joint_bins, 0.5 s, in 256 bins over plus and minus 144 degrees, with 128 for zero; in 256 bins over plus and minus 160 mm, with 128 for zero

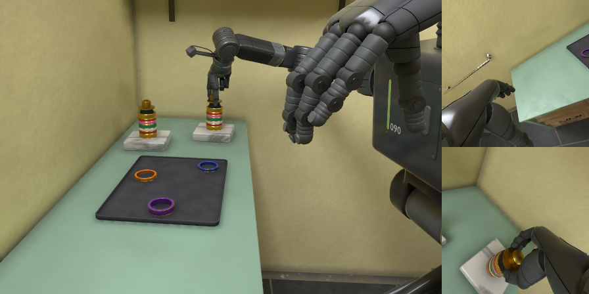R joints 82 82 -61 103 52 -111 98, 425 -562 914, 0 -1 -100, 4 -100 1, 44, tips 16 17 124, 24 75 125, 6 76 126, -10 41 57, -22 41 51. L joints 10 116 35 122 106 -75 45, 397 300 1092, 0 0 -100, -100 0 0, 96, tips 15 12 123, 21 -106 124, 4 -106 125, -13 -107 122, -28 -104 102. Torso joints 186. Base. Camera 561 579 1179, -13 -92 -36, -99 13 2

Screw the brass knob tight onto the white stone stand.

127 131 128 130 129 133 123 117 128 117 130 129 135 129 128 137 130 128 128 128 128 128 128 128 128 128 128 128 128 128 255 128 128 128 128 128 128 128 128 128 128 128 128 128 128 128 128 128 128 128
